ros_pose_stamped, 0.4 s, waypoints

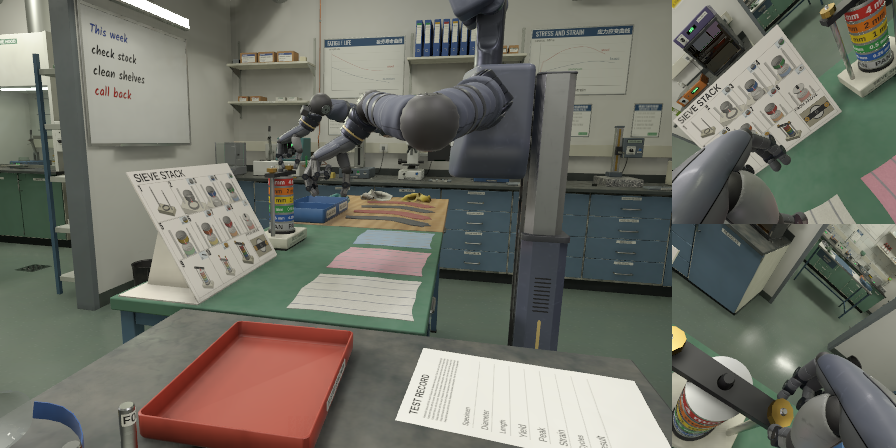R 652 -129 1070, 0 1 -100, 100 -1 0, 15, tips 12 25 124, 17 66 125, 6 45 70, -10 42 62, -22 41 56. L 409 249 1032, 0 0 -100, -100 1 0, 55, tips 15 -12 124, 24 -82 126, 6 -82 125, -10 -41 66, -22 -39 59. Base. Camera 118 1311 1150, 25 -95 -18, -97 -25 1
right_pose: {position: {x: 0.6517, y: -0.1289, z: 1.0704}, orientation: {x: -0.712, y: -0.702, z: -0.002, w: 0.003}}
right_gripper: {position: 0.0149}
right_thumb: {thumb_x: 0.0124, thumb_y: 0.0253, thumb_z: 0.1244}
right_index: {index_x: 0.0168, index_y: 0.0658, index_z: 0.1254}
right_middle: {middle_x: 0.0063, middle_y: 0.0448, middle_z: 0.0699}
right_ring: {ring_x: -0.0097, ring_y: 0.0425, ring_z: 0.0622}
right_little: {little_x: -0.0218, little_y: 0.0409, little_z: 0.0560}
left_pose: {position: {x: 0.4095, y: 0.2488, z: 1.0324}, orientation: {x: 0.705, y: -0.710, z: 0.000, w: 0.000}}
left_gripper: {position: 0.0551}
left_thumb: {thumb_x: 0.0152, thumb_y: -0.0116, thumb_z: 0.1244}
left_index: {index_x: 0.0236, index_y: -0.0817, index_z: 0.1257}
left_middle: {middle_x: 0.0064, middle_y: -0.0817, middle_z: 0.1251}
left_ring: {ring_x: -0.0098, ring_y: -0.0407, ring_z: 0.0663}
left_little: {little_x: -0.0216, little_y: -0.0394, little_z: 0.0592}
base: {forward: 0.0000, left: 0.0000, turn_left: 0.000}

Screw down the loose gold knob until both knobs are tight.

right_pose: {position: {x: 0.6512, y: -0.1292, z: 1.0706}, orientation: {x: -0.712, y: -0.702, z: -0.001, w: 0.003}}
right_gripper: {position: 0.0218}
right_thumb: {thumb_x: 0.0128, thumb_y: 0.0211, thumb_z: 0.1239}
right_index: {index_x: 0.0169, index_y: 0.0713, index_z: 0.1256}
right_middle: {middle_x: 0.0063, middle_y: 0.0447, middle_z: 0.0700}
right_ring: {ring_x: -0.0097, ring_y: 0.0425, ring_z: 0.0619}
right_little: {little_x: -0.0211, little_y: 0.0410, little_z: 0.0552}
left_pose: {position: {x: 0.4092, y: 0.2487, z: 1.0325}, orientation: {x: 0.705, y: -0.710, z: 0.000, w: 0.000}}
left_gripper: {position: 0.0553}
left_thumb: {thumb_x: 0.0158, thumb_y: -0.0119, thumb_z: 0.1244}
left_index: {index_x: 0.0235, index_y: -0.0818, index_z: 0.1257}
left_middle: {middle_x: 0.0063, middle_y: -0.0817, middle_z: 0.1251}
left_ring: {ring_x: -0.0098, ring_y: -0.0407, ring_z: 0.0659}
left_little: {little_x: -0.0213, little_y: -0.0393, little_z: 0.0589}
